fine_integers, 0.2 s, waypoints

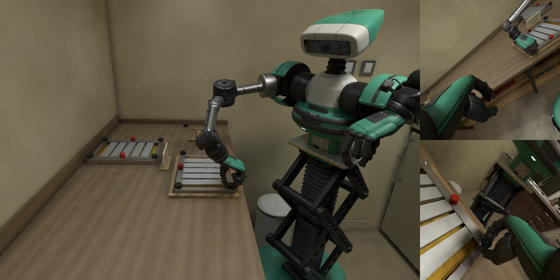R 422 -61 49, 0 0 -100, -99 15 0, 22, tips 15 28 124, 24 65 126, 6 64 126, -10 40 66, -21 39 59. L 327 311 284, -1 0 -100, -88 48 1, 16, tips 15 -31 125, 23 -61 126, 7 -62 126, -10 -40 66, -21 -39 59. Base. Camera 944 626 573, -49 -79 -38, -86 52 3
42197,-6068,4855,-20426,23823,35,2207,1451,2751,12426,2384,6515,12560,647,6401,12554,-957,4028,6605,-2135,3872,5934,32707,31092,28417,15982,-26906,-74,1558,1548,-3118,12483,2328,-6150,12572,670,-6203,12564,-998,-4005,6587,-2148,-3923,5911,0,0,0

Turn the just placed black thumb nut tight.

42274,-6217,4793,-8796,30161,123,502,1736,4628,11823,2290,5607,12262,553,5478,12157,-957,4028,6306,-2035,3872,5634,32722,31020,28425,15947,-26951,-154,1565,1534,-3135,12499,2312,-6063,12476,666,-6138,12468,-1003,-3999,6586,-2085,-3935,5752,52,41,1
